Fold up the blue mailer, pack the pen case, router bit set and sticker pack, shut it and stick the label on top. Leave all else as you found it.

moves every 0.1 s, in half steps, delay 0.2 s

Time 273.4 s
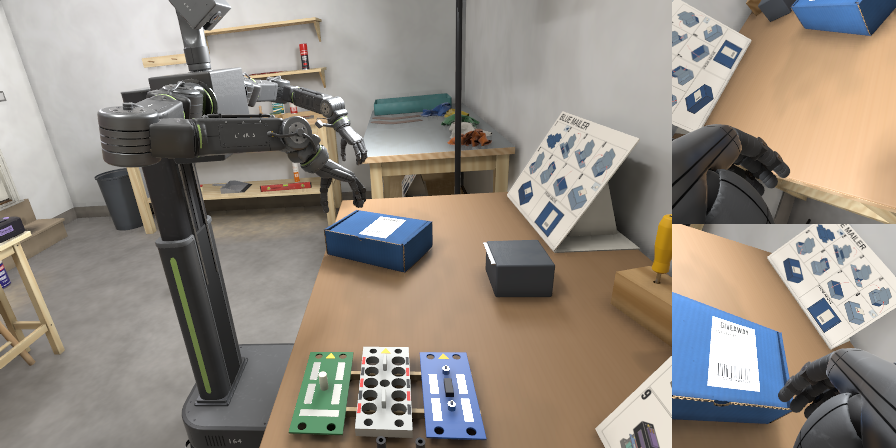C521 R493576477500600500594500533060t512503605i517575605m503575605r490576602l477575592e406521434 L503587623495600505430493572060t512497605i518425605m503424605r490425603l477422591e437525688

hold
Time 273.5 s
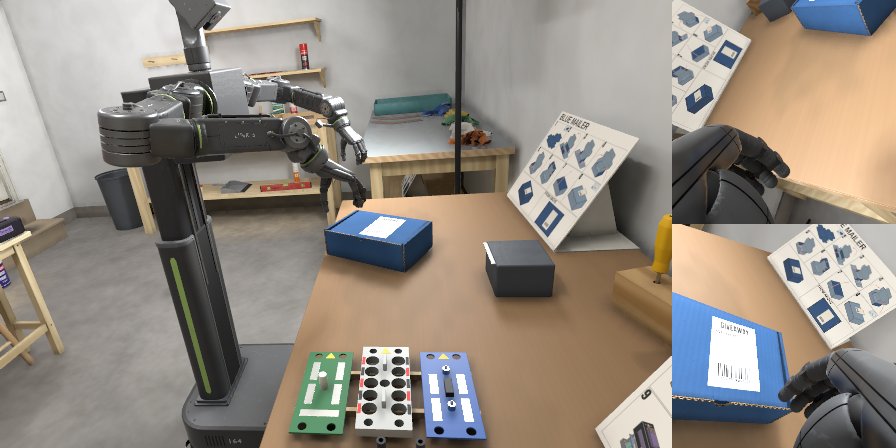C521 R493576477500600500594500533060t512503605i517575605m503575605r490576602l477575592e406521434 L503587623495600505430493572060t512497605i518425605m503424605r490425603l477422591e437525688

done
